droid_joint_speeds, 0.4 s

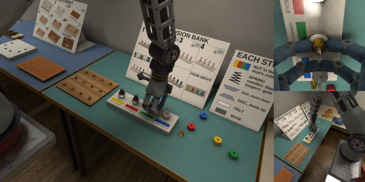R joints 24 51 109 0 20 -25, 644 -209 49, -1 0 -100, 100 1 -1, 17, tips 18 -17 131, 18 16 131, -18 7 130, -18 -8 130. Torso joints 573. Base. Camera 120 -429 575, 68 40 -62, 55 -84 6

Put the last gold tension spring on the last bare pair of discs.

[0.00, 0.00, 0.00, 0.00, 0.00, 0.00, 0.74, 0.000, -0.021, 0.000, 0.000, 0.025, -0.002, 0.000, 0.038, 0.001, 0.000, -0.038, 0.001, 0.000, 0.000, 0.000, 0.000]
